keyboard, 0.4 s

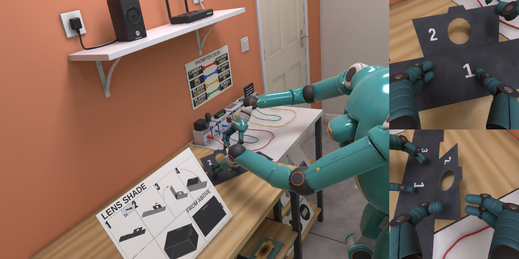R 39 750 1436, -57 76 -31, -48 1 88, 36, tips 0 -27 129, 12 26 130, -12 26 130. L 5 787 1293, -22 69 68, 97 8 23, 79, tips 0 49 146, 12 -47 147, -12 -47 146. Base. Camera 808, -7 40 91, 99 17 0

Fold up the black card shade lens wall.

R> d5 f22 s2 k7 j13 x1 L> z5 middle 0 -1 1
